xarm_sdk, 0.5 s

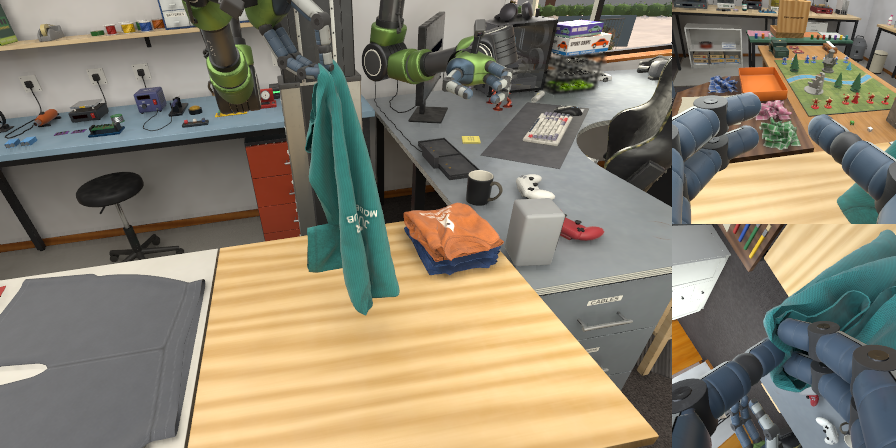R 555 -60 521, 40 50 -76, -47 -60 -65, 0, tips 0 -8 145, 12 5 147, -12 6 147. L 500 217 440, 96 -26 -12, -26 -96 -1, 29, tips 0 24 146, 12 -22 146, -12 -23 146. Base. Camera 1134 -121 632, -83 9 -55, 15 99 -7
right.set_servo_cartesian([555.4, -59.8, 520.9, -139.8, -0.3, -38.3])
right.set_gripper_position(0)
right.move_thumb(0.0, -7.8, 145.1)
right.move_index(11.5, 5.2, 146.8)
right.move_middle(-11.5, 6.1, 147.0)
left.set_servo_cartesian([499.8, 217.3, 439.7, -174.1, -83.0, -21.3])
left.set_gripper_position(198)
left.move_thumb(0.0, 23.9, 145.5)
left.move_index(11.5, -22.4, 146.2)
left.move_middle(-11.5, -22.9, 146.4)
base.move(0.0, 0.0, 0.0)

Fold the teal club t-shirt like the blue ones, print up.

right.set_servo_cartesian([492.1, -141.5, 517.5, -140.2, -0.4, -37.2])
right.move_thumb(0.0, 7.5, 137.1)
right.move_index(11.5, -7.0, 141.3)
right.move_middle(-11.5, -6.6, 141.4)
left.set_servo_cartesian([499.2, 259.7, 434.2, -179.4, -71.2, -5.9])
left.set_gripper_position(204)
left.move_thumb(0.0, 24.5, 145.7)
left.move_index(11.5, -22.9, 146.3)
left.move_middle(-11.5, -22.9, 146.0)
base.move(0.0, -0.1, 0.0)
